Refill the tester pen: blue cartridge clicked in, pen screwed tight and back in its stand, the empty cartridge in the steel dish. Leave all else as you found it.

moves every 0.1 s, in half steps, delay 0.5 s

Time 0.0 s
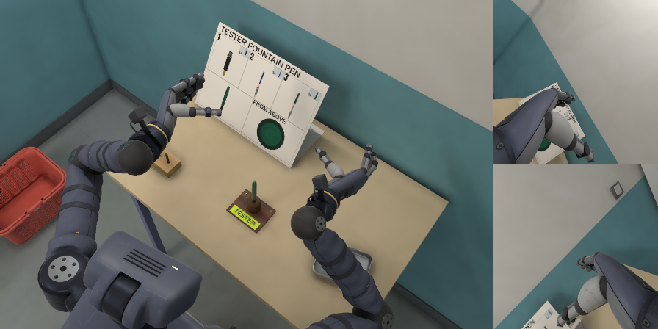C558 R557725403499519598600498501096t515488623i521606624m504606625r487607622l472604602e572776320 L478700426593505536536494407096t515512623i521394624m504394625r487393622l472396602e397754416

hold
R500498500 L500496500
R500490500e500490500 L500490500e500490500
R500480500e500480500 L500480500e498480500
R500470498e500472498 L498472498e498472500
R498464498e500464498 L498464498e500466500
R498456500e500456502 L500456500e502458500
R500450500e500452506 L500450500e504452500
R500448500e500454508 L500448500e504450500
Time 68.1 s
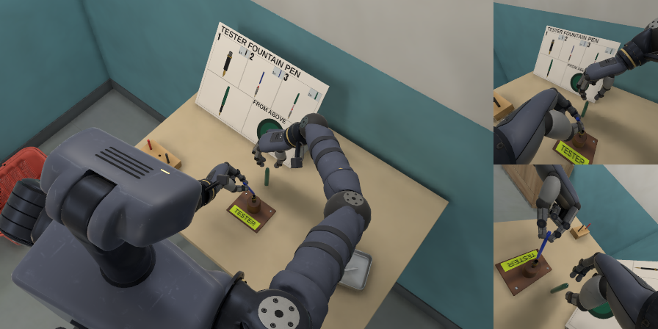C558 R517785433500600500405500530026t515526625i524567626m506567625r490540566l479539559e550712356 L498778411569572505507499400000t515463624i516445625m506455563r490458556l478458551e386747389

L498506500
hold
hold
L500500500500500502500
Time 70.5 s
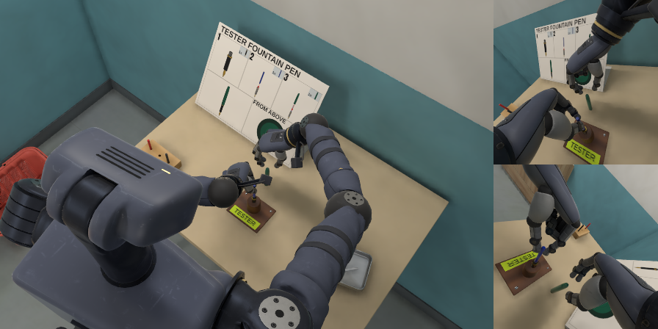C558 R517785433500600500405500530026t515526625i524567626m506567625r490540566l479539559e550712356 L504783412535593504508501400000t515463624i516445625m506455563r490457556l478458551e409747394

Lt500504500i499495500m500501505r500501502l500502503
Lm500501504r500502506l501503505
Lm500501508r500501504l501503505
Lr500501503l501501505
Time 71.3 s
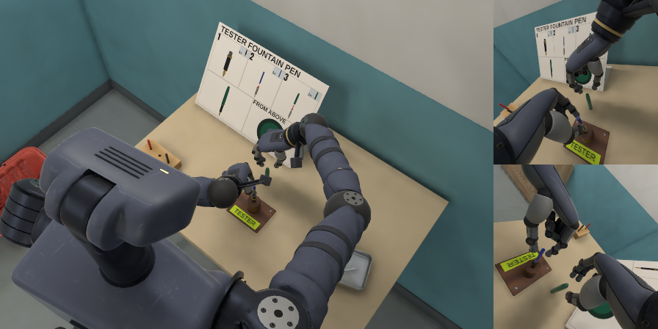C558 R517785433500600500405500530026t515526625i524567626m506567625r490540566l479539559e550712356 L504783412535593504508501400006t515469624i515438626m507457568r490459561l478461555e409747393

L502478500498500502500m500500502r500500502
L500480500r500500502
L500486500
L498492500
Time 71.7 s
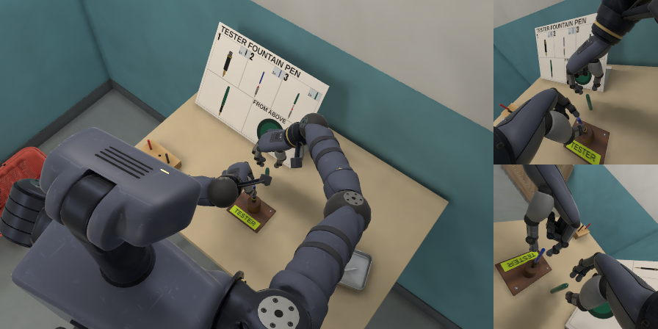C558 R517785433500600500405500530026t515526625i524567626m506567625r490540566l479539559e550712356 L504782412535594504508501400007t515469624i515438626m507456572r490459563l478461558e409747394

hold
L500500500
Lt500496500i500505500
Lt500495500i501505500
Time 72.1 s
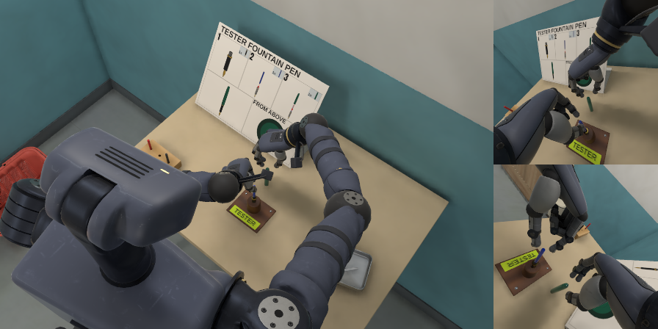C558 R517785433500600500405500530026t515526625i524567626m506567625r490540566l479539559e550712356 L504778412534594503508500400007t515469624i515438626m507457574r490459565l478461559e410746395

Lt500495500i501506500
Lt500495500i501506500
Lt500495500i500506500
Lt500495500i501505500
Lt500495500
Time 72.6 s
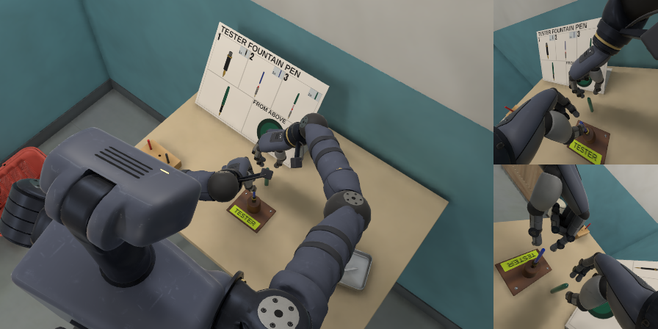C558 R517785433500600500405500530026t515526625i524567626m506567625r490540566l479539559e550712356 L504777412534594503508500400006t515468624i515439626m507457574r490459565l478461559e410746395

L500504500t500496498i501506498m500500499e500496506
L500508500t501491497i502511497m500500497r500500498l501499498
L500510500t500496498i500507498r500500497
L498512500m500500497l501500497
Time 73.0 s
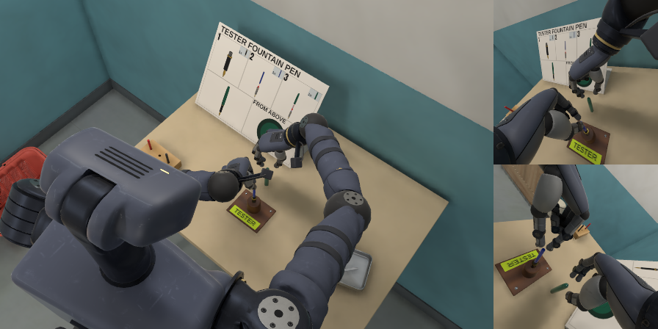C558 R517785433500600500405500530026t515526625i524567626m506567625r490540566l479539559e550712356 L504777412534594503508500400000t515461625i516447626m507457574r490459565l478461559e410746395

L498512498i500504499m500500497r500500497l500500498
L498516498t501491497i501508497l500500498
L498522498m500500497r500499498l500499498
L496526498r500499498
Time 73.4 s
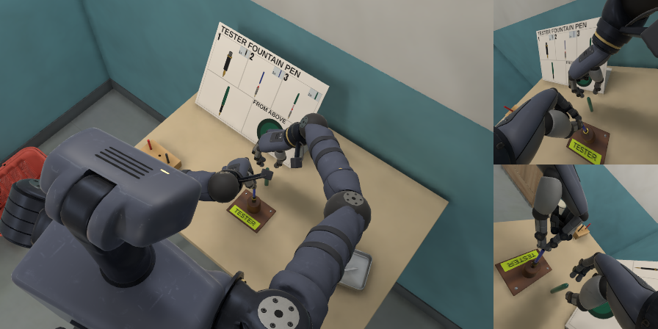C558 R517785433500600500405500530026t515526625i524567626m506567625r490540566l479539559e550712356 L504778412534594503508500400000t515459624i517448626m507457573r490459565l478461559e410746395

L494530498
hold
L498522500m500499499
L498514502l500500499
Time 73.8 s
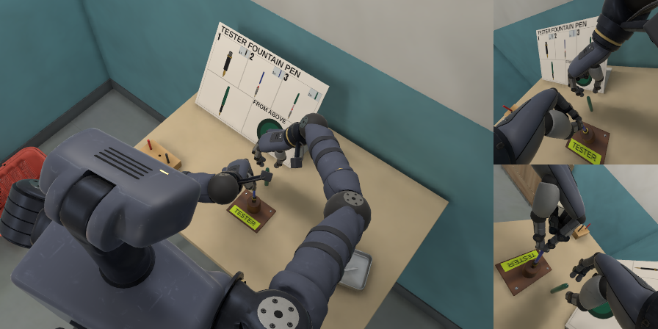C558 R517785433500600500405500530026t515526625i524567626m506567625r490540566l479539559e550712356 L504779412535594503508500400000t515461625i517451625m507456569r490459561l479460556e410746395

L500506502
L502498502
L502494500
L500492500
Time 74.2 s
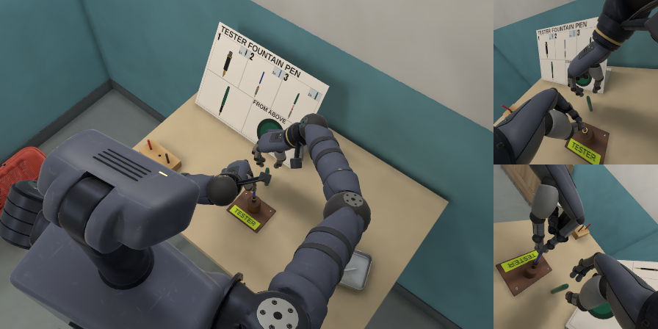C558 R517785433500600500405500530026t515526625i524567626m506567625r490540566l479539559e550712356 L504780412536593504508501400000t515462625i517452625m507456567r490458560l479460554e409746394

Lt501495499i501503499m500501502r500500501l501500502
Lt500502499i499494500m500501505r500500503l500500502
Lt501507500i499489500m500500506r500500504l501501506
Lt500508500i498490500m500500506
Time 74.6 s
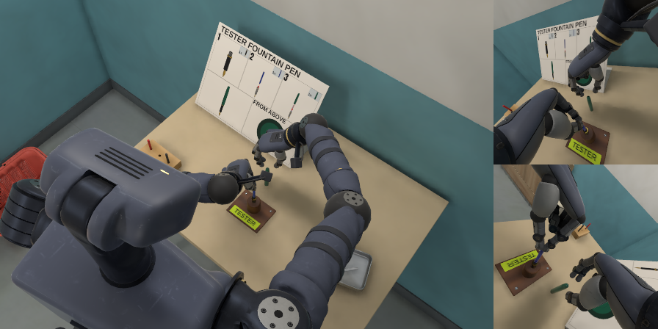C558 R517785434500600500405500530026t515526625i524567626m506567625r490540566l479539559e551712356 L504779412534594503508500400000t515461624i517450625m507456567r490458559l478460553e410746395

Lm500500502r500500502l501501503
Lm500500502r500500502l500500501
Li500499500
Lr500501501
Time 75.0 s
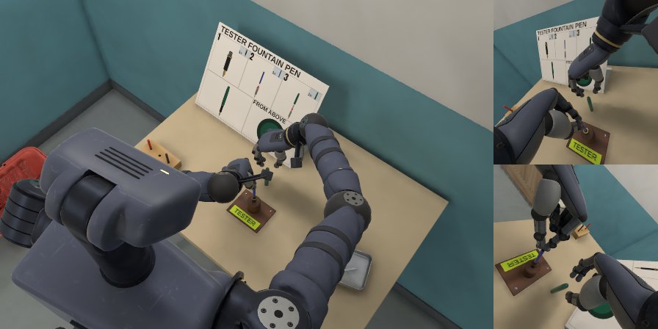C558 R517785433500600500405500530026t515526625i524567626m506567625r490540566l479539559e551712356 L504778412534594503508500400000t515461624i517447625m507457570r490459561l478460555e410746395

L500510500r500501501
L500520500
L500522498
L502518498e498498500
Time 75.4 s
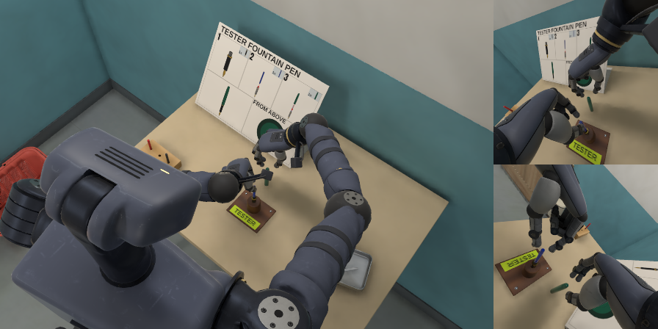C558 R517785433500600500405500530026t515526625i524567626m506567625r490540566l479539559e551712356 L504778412534594503508500400006t515468624i515439625m507456574r490459565l479461560e410746395

L500512500
hold
L500500500
Lt500496500i500504500
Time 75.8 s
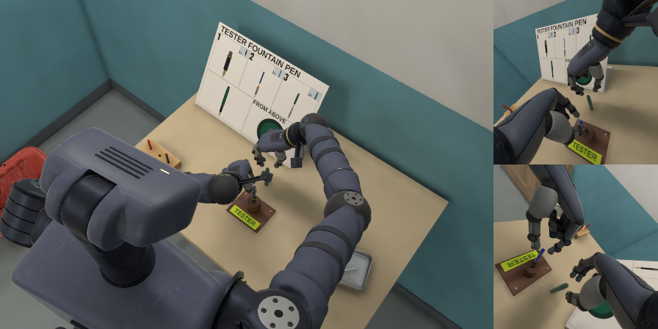C558 R517785433500600500405500530026t515526625i524567626m506567625r490540566l479539559e550712356 L504782412534594503508500400006t515468624i516439625m507456575r490460566l479461560e410747394

Lt500495500
Lt500495500i500505500
Lt500495500i500505500
Lt500496500i500505500
Lt500499499i500502499
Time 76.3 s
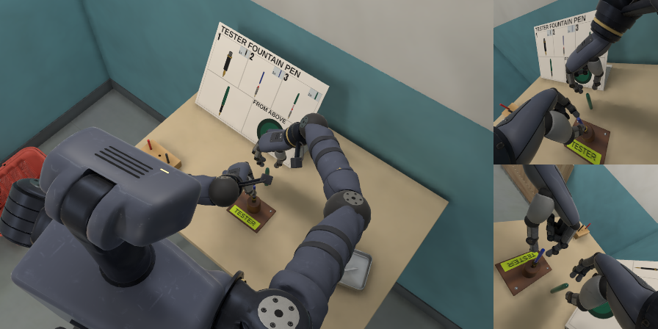C558 R517785433500600500405500530026t515526625i524567626m506567625r490540566l479539559e550712356 L504783412534594503508500400006t515468624i516439625m507456575r490460566l479461560e410746394

Lt501495498i501506498m500500498r500500499l500500499
Lt501490496i501509496m500500497r500500497l500500497
Lm500500497l501500497
L500496500t501490497i502509497m500500497r500500497
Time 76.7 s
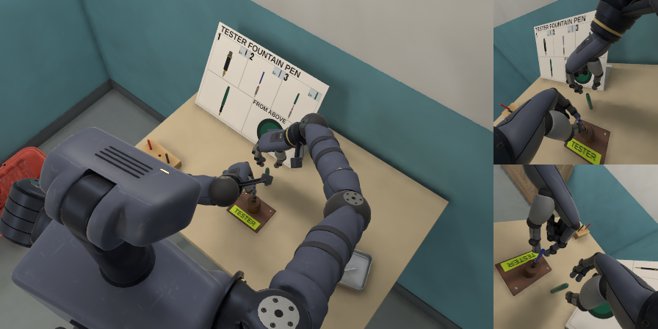C558 R517785433500600500405500530026t515526625i524567626m506567625r490540566l479539559e550712356 L504783412534594503508500400000t515463625i516444626m507456575r490460566l479461560e410746394

L500490500m500500497r500500497l501499498
L500488500m500500497l500500498
L500490500i501510496m500500497r500500497l500500498
L500494500m500500497l500500498
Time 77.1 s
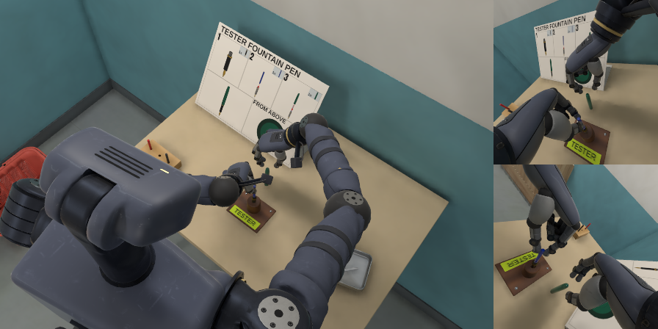C558 R517785433500600500405500530026t515526625i524567626m506567625r490540566l479539559e550712356 L504783412534594503508500400000t515463624i516445625m507456572r490460564l479461558e410746394

Lm500500497r500499497l500499498
Lt501492498i501508498m500500497l500499498
Lt501495499i501504499m500500497
R500502498t500501500i500499500m500499500 Lt501496499m500500499r499499500
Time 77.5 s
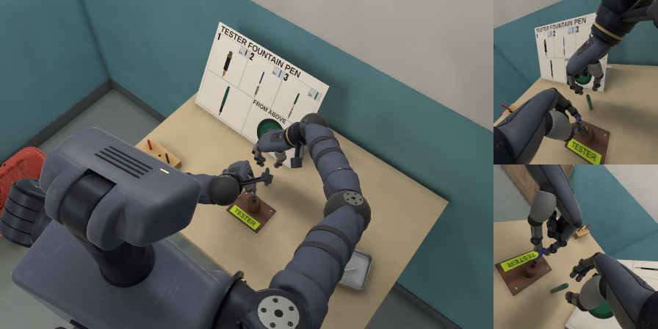C558 R517785433500600500405500530026t515526625i524567626m506567625r490540566l479539559e550712356 L504781412534594503508500400000t515462624i517445626m507456569r490460561l479460555e410746394

R496510498 L500508498m500500501r499499501l500500501
R494522496 L500516498t500497499i500503499r500500501
R494536498 L500512500t500499500i500501500m500500501
R498546500 L500500500t500501500i500499500m500500499r501501499l500500499
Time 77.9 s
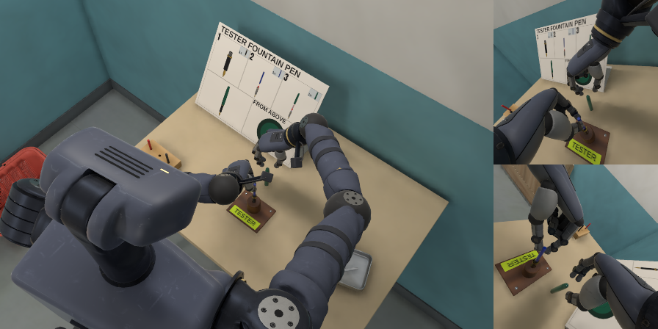C558 R517785433500600500405500530026t515526625i524567626m506567625r490540566l479539559e550712356 L504781412534594503508500400000t515462624i516445626m507456565r490459558l479459553e410746395

R500544500 L500474500t500502500i500498500r500500499
R500536500 L498454500500500498500t500503500i499497500
R498528500 L489464487503500486500t500505500i499494500m500500501r500500501l500500501
R500520498 L479486475506500472500t500509500i499490500m500500502r500500503l501501504e447508489
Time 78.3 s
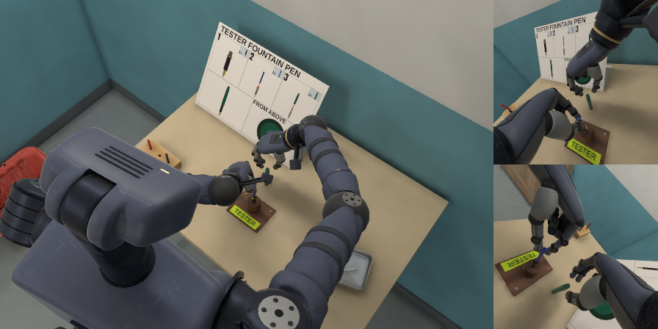C558 R516789433500600500405500530024t515527625i524566626m506566625r490540566l479539559e548714356 L504783412534594503508500400000t515463624i516444626m507456566r490458559l478459553e410747394

L468506464506498466500m500503504r500500504l500501503e427514476
L462522458508496464500m500503505r500500502l500500503e422518461
R500500500 L468538468508494464500r500500502l500500503
L475548483506494464500r500500502l501500502
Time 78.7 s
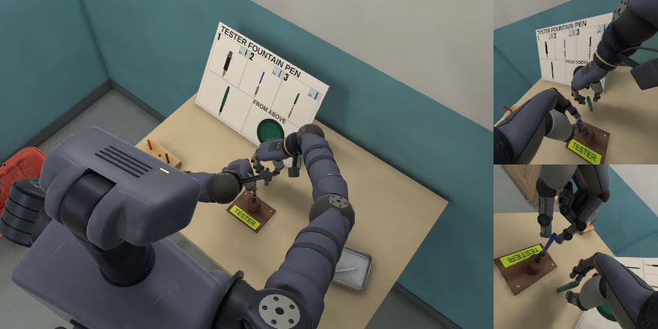C558 R516798433500600500405500530024t515527625i524566626m506566625r490540566l479539559e541719357 L504777412536593503508500400002t515466625i516442626m507456565r490459558l478459552e408746394

L484554503504492464500m499499502
L489556519504488466500r500500502l500500501
L493552526502488468500r500500502e484510473
L497544524500488470500m500499502l500500501
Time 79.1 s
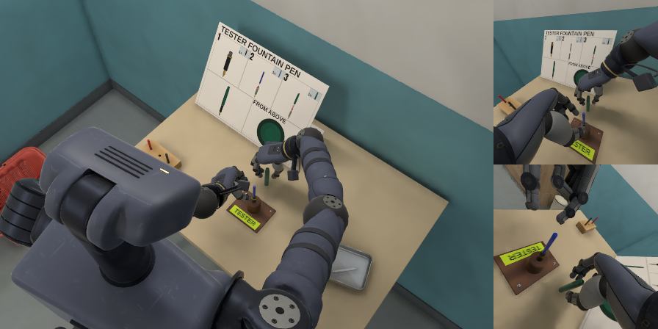C558 R516799433500600500405500530024t515527625i524566626m506566625r490540566l479539559e541719357 L499778405555583508510503401013t515473625i515433626m507458569r490459561l478460556e396749389

L497532518499490476500r500500502
L496520508501494484500r500501501e498512472
R500498500 L498510502500496492500m500499501r500501501l501501501
Lm500499501
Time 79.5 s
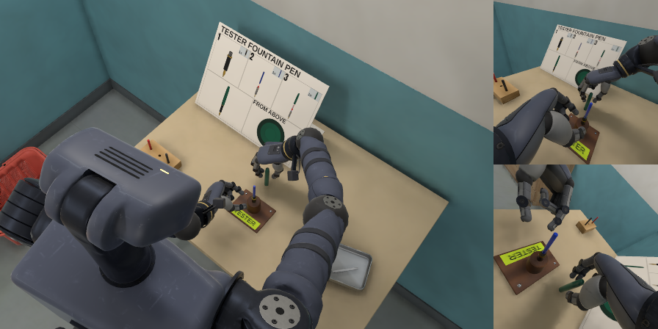C558 R516800433500600500405500530024t515527625i524566626m506566625r490540566l479539559e541719357 L496788406574565515517504402014t515474625i515432626m506458571r490459563l479460558e385752380

hold
Rt500506500i500495500m500496500
Rt500507500i500494500m500495500
Rt500507500i500494500m500495500
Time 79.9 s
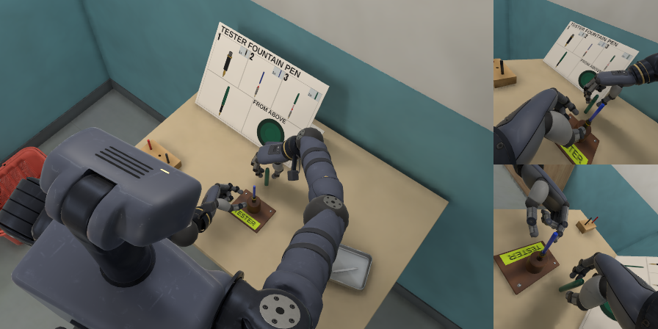C558 R516800433500600500405500530024t515527625i524566626m506566625r490540566l479539559e541719357 L495795410583551521524500403014t515474625i515432626m506457573r490459566l478460559e384754375

Rt500506500i500494500m500495500
Rt500506500i500494500m500495500
Rt500506500i500494500m500495500
Rt500503499i499498499m500499499
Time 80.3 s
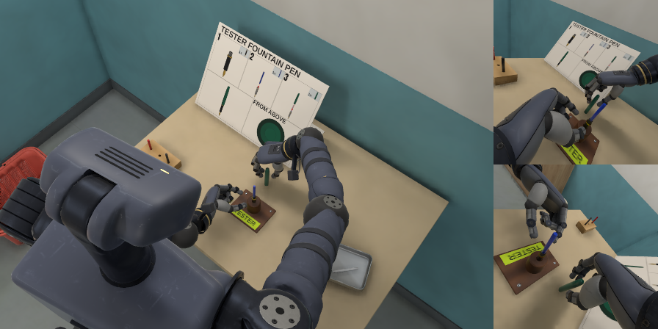C558 R516799433500600500405500530017t515531625i524562626m506563625r490540566l479539559e541719357 L495796410584550522525500403015t515474625i515432626m506457574r490460566l479461560e384754374

Rt500508497i499497498m500497498r500500499
Rt501512495i499496498m500496497r500500497l500500497
Rt501513496i499495498m500495498
Rt501511496r500500497l501500497
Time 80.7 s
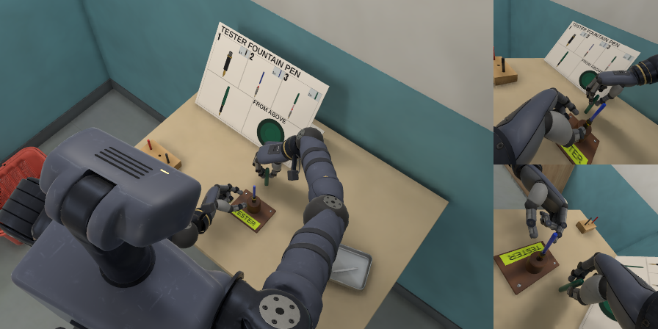C558 R516799433500600500405500530008t515535626i524557626m506559626r490540566l479539559e541719357 L495796410584550522525500403015t515474625i515432626m506457574r490460566l479461560e384754374

Ri498494498m499494498r500500497l501501498
Rl501501498
Ri499494498r500500497l500500498
R500500500l500500498
